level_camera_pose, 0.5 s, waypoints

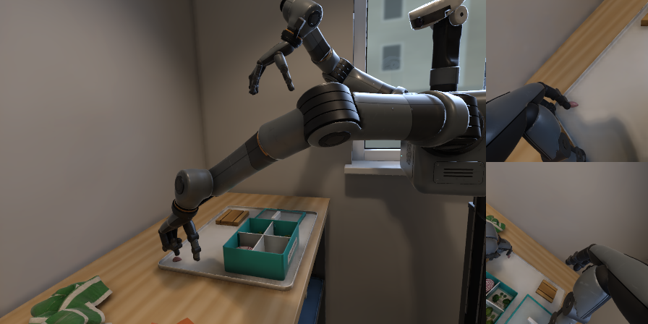R 89 -50 903, 0 100 0, -94 0 35, 96, tips 17 -13 122, 29 106 123, 6 107 125, -18 107 121. L -181 380 728, 13 99 -8, 82 -15 -55, 47, tips 17 -3 123, 27 -89 124, 6 -44 75, -13 -40 67. Base. Camera 427, -1 19 98, 100 6 0
R522487476500600500406500535096t500500500i500500500m500500500r500500500 L455595432513599492582485445047t500500500i500500500m500500500r500500500 B500500500

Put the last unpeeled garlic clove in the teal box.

L448598438504600498564496423018t500479484i498521484r500500499
